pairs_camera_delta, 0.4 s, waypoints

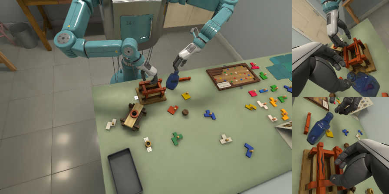R 12 -93 789, -10 52 85, 94 33 -10, 26, tips 15 26 124, 24 67 126, 6 67 125. L 185 -171 791, -15 56 81, 77 -45 45, 32, tips 15 -23 124, 24 -70 125, 6 -71 125. Base. Camera 761, 10 -52 -85

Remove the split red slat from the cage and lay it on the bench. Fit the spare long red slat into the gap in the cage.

R: position x=+5 y=-4 z=+5 rotation rx=-1.1 ry=+6.5 rz=+10.5 grip=-1 thumb thumb_x=+0 thumb_y=-1 thumb_z=+0 index index_x=+0 index_y=+0 index_z=+0 middle middle_x=+0 middle_y=+0 middle_z=+0 | L: position x=+19 y=-15 z=+2 rotation rx=+2.8 ry=-8.2 rz=-14.0 grip=-6 thumb thumb_x=+0 thumb_y=-1 thumb_z=+1 index index_x=+0 index_y=+3 index_z=+0 middle middle_x=+0 middle_y=+3 middle_z=+0 | base forward=+0 left=+0 turn_left=+0.0
